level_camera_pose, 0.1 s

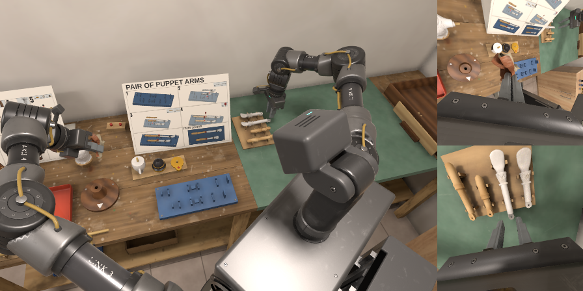R 279 965 924, 0 100 0, -26 0 97, 26. L -327 736 531, 47 81 34, 88 -44 -16, 2. Base. Camera 1047, 4 80 60, 100 -5 0
R570741481500600500474500597026 L418684383547581534588456484002 B500500500

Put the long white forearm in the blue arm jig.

R570749482500600500474500597026 L418684383547581534588456484000
